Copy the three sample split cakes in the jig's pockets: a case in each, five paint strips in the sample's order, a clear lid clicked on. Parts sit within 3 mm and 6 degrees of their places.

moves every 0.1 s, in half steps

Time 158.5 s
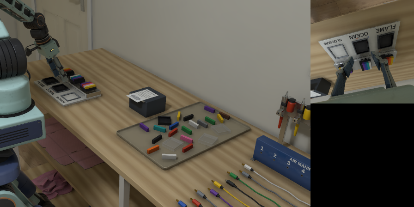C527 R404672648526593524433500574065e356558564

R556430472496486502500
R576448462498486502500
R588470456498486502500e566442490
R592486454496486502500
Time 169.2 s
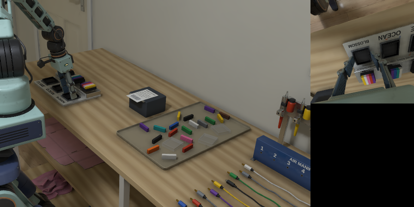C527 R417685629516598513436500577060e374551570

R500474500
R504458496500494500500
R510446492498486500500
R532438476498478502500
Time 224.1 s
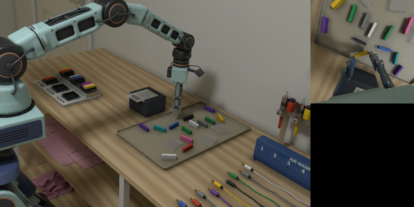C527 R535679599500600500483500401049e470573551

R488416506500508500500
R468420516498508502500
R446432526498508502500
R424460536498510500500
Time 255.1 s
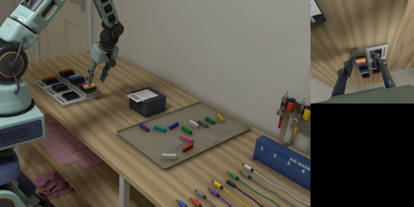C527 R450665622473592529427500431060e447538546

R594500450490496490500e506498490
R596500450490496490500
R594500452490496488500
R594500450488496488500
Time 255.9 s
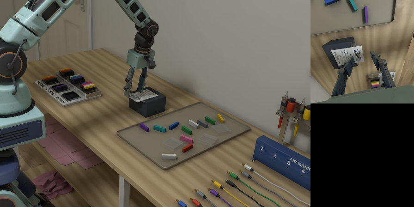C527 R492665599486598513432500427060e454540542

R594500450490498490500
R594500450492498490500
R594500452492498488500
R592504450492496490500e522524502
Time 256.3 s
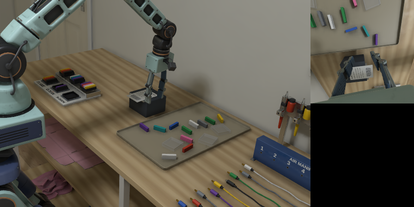C527 R513665588493600506433500426060e460544540

R590520454492496490500e528534504
R582538458492498490500
R560552468494500492500
R536554482496498494500
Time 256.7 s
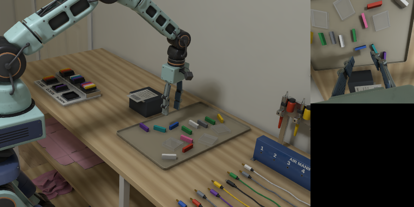C527 R528674580498600501434499425060e467553540

R516542492
R506528496500500496500
R502514498
hold
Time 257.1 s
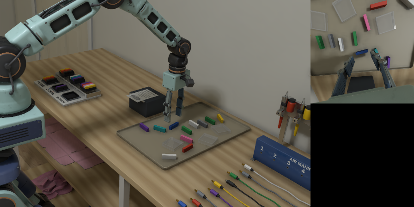C527 R530679579500600501435500424060e469557541

hold
hold
R498512500
R498526500498500500500
R498528502
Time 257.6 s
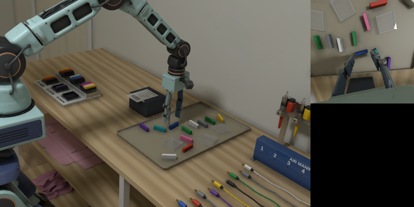C527 R529681579500600500435500424060e470559542

R500522502
R500516500
R500510500
R500506500
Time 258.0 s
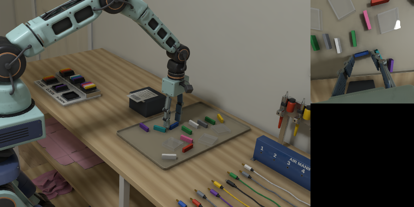C527 R529685579500600500435500424060e470561543

hold
hold
R500500500500500500486
hold
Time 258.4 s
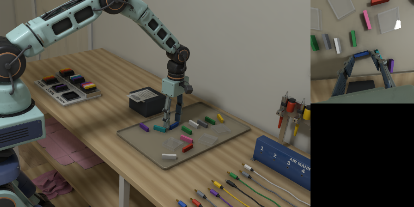C527 R529686579500600500435500424058e471562543

hold
hold
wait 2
R500492500500500500495
R500480500
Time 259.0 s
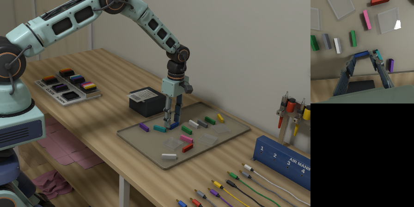C527 R529686579500600500435500424049e470561543

R498462500
R494448502
R484432508
R468424518500502500500
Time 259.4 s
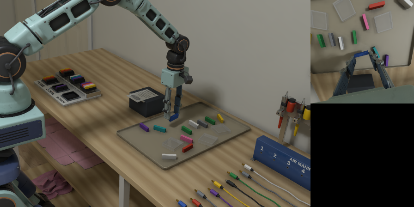C527 R528677579501600500435500424049e467554541

R444434532
R424450542500502502500
R412472548500504502500e444462524
R408490550
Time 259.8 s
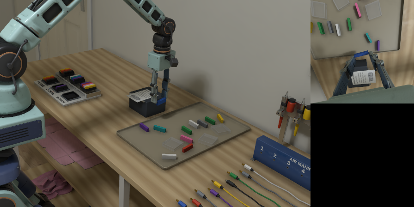C527 R512663588501600501433501426049e456543544

R406498552498502500500
R406500552498504500500
R406500552500504502500
R406500552
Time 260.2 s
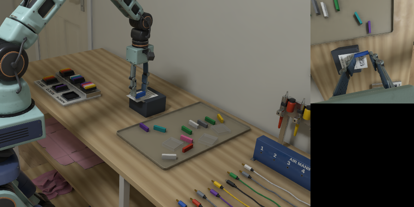C527 R494663598501600500431500427049e445539550

R406500550500502502500
R404500552500504502500
R406500552
R406500552500502500500
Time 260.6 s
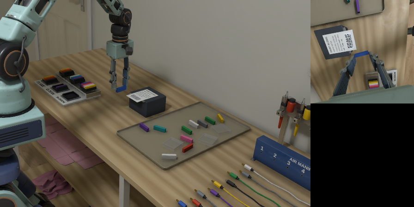C527 R474663610500600500430500429049e435537555

R404500552500504500500
R404500552e446502526
R406500550502504502500
R406500552
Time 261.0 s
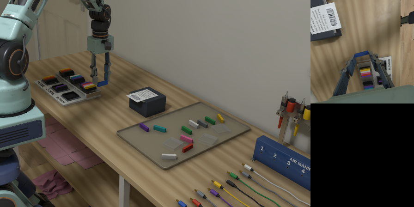C527 R450663623500600500427500431049e424538560

R406500552500502500500
R404500552500502500500
R404500550500504500500
R406500550
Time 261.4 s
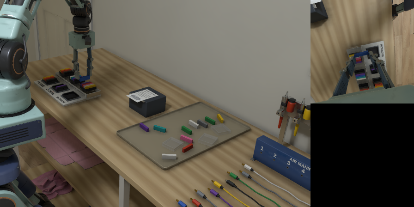C527 R430663634500600500426500433049e414541566

R406502552502502500500
R406504552502504500500
R410520548
R418538544500502502500
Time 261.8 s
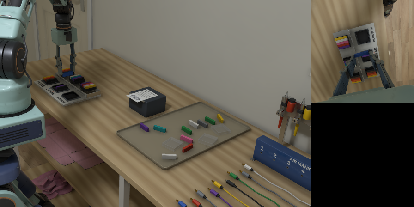C527 R409665646501600500424500434049e404548572

R442550532
R464552520
R482542510
R492528504502502500500
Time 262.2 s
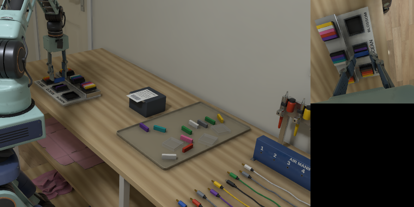C527 R400675651500600499424500435049e400557578

hold
R500504500
hold
hold
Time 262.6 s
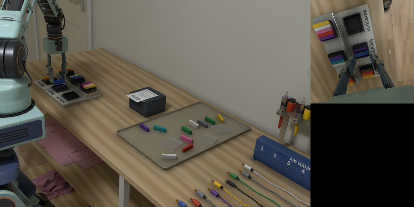C527 R400677651500600500423500436049e399558579

R504502498
R506506498e496502500
R506512500
R502514500
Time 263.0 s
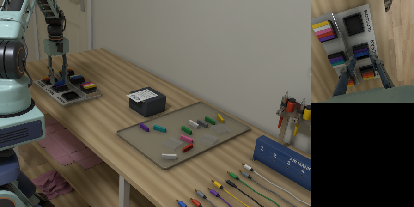C527 R401679651500600500424500436049e399559579

R500514500
R500514500
R500514500
R500512500
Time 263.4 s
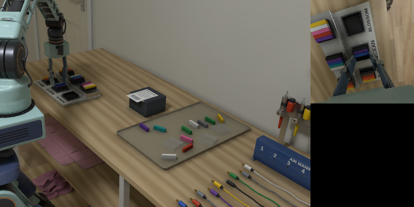C527 R401682651500600500423500436049e399561580

R500508500
R502506500
hold
hold
hold
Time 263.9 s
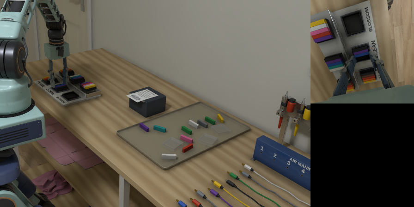C527 R401683651500600500423500436049e399561580

R500500498500500500510
R500500498500500500508
R500500500
hold
hold
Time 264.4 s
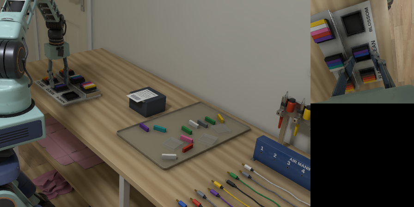C527 R401683651500600500423500436057e399561580

hold
R500488500
R500474500500500500503
R502456498500504500500
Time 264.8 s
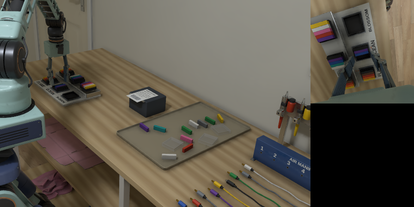C527 R401679651500600500423500436060e399560579

R510446492500508500500
R530436480500512500500
R552438466500516500500
R572454454500518500500
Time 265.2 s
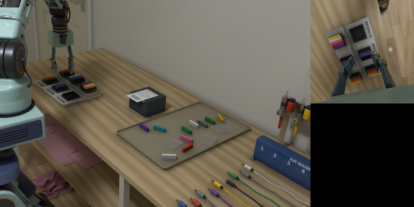C527 R409666645500600501417501444060e402549573

R584476446498520500500
R590490442498522500500
R590496442498524500500e532472476
R590500440498524500500e530478478
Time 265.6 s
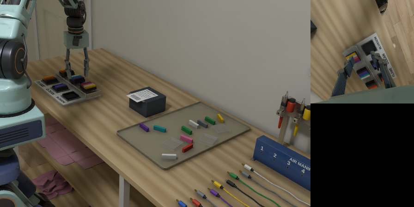C527 R429664632500600500409500459060e410540566

R590502442498524500500
R592500442500524500500
R592500440500526500500
R590500442500526500500
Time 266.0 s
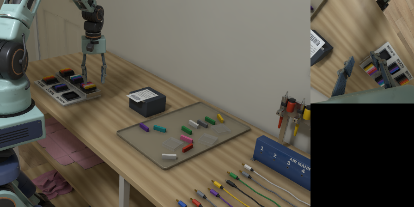C527 R446664621500600501403500475060e418536561

R588500442498526500500
R590500442498526500500
R590498442500526500500
R590500440500526498500e532498484
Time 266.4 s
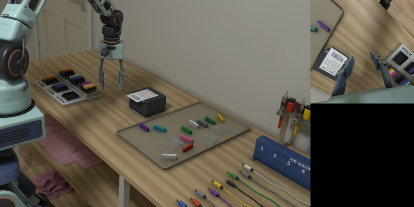C527 R468664606500600500400500497060e427535556

R590500440498524498500e532502488
R590500442498524500500e538506488
R592500442500526500500
R588500442500524500500
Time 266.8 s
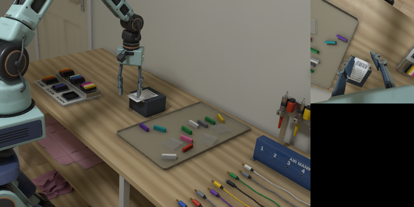C527 R488664593500600500401500517060e435535553

R588500440500524500500
R590502442500522498500
R590508442500522498500
R584524444500520500500
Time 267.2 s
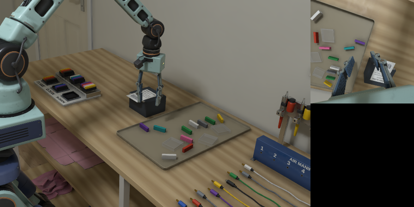C527 R507665580500600500406500533060e446539549

R576542450500518500500
R556554464500516498500
R532554480500512498500
R514542490500508498500
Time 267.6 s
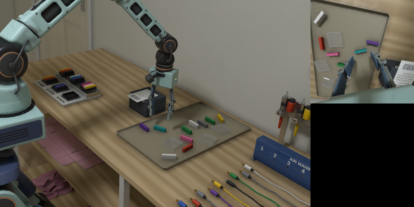C527 R517675573499600500409499542060e456547548

R506528496500506498500
R502512498
R500504500
hold
hold
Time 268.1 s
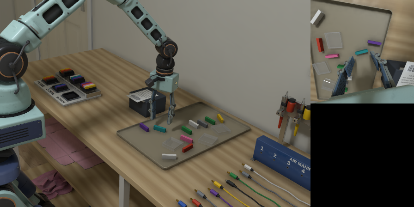C527 R518679572500600500411500545060e458550549

R500514500
R502526500
R502528500
R500522500e502514510
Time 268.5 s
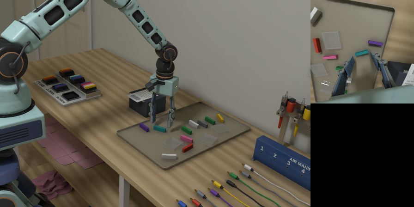C527 R518683572500600500411500545060e459552550

R498516500
R500510500
hold
R500502500
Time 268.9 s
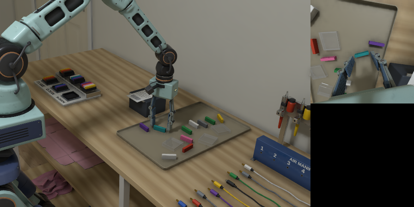C527 R518686572500600500411500545060e459554551

R500502500500498500486
hold
R500500500500500500500
hold
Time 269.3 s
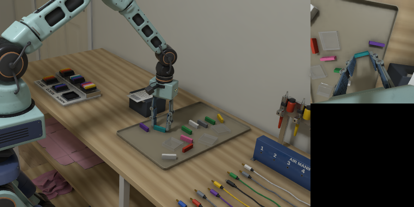C527 R518686572500600500410500544049e460554551

hold
hold
R500492500500500500495
R500480500
R498464500500498500500
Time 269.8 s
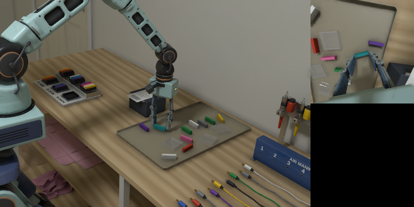C527 R518684572500600500410500544049e459553550

R496448502500494500500
R486434510500490500500
R472426520498488500500
R450434534498484502500
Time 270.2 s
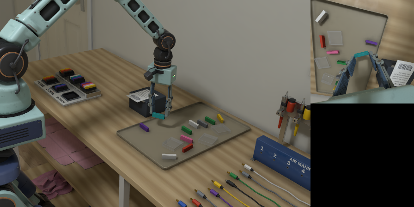C527 R515670574501600500408501538049e453544548

R432450546500482502500
R418472554500480500500
R414488556500478500500
R412496558498478502500
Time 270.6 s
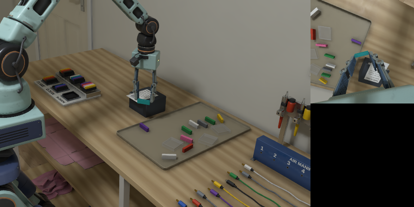C527 R498663585501600500403501523049e442536549

R412498560500478502500
R412500558500476500500e454492520
R412500558500476500500e454494522
R412502558500476502500e458498520
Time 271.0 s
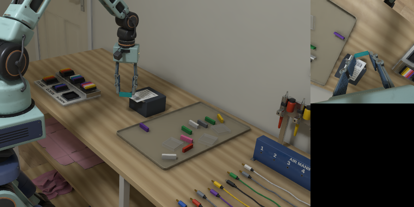C527 R479663599501600500400501506049e432534553

R414502558500476502500e462500516
R412500558500476502500
R412498558500476500500
R412500558502476500500
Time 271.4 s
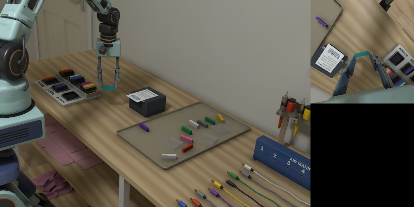C527 R460663612500600499401500487049e423535557

R414502556502476500500
R412500558500476502500
R412500558500474500500
R414500558502476500500
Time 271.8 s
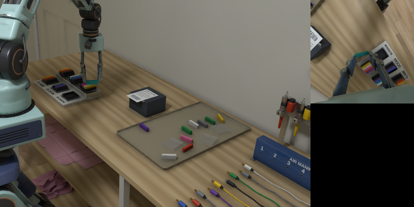C527 R443663623500600500404500471049e416537562

R412500558502478500500
R414500558500478500500
R412500556500478500500e460526528
R414500558502478502500e460528528
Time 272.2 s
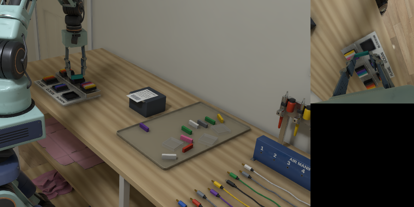C527 R424663636501600500411500455049e408542568

R414506556502478502500e464534528
R418522554500480500500e468546534
R426538548502482500500
R444550536502486500500
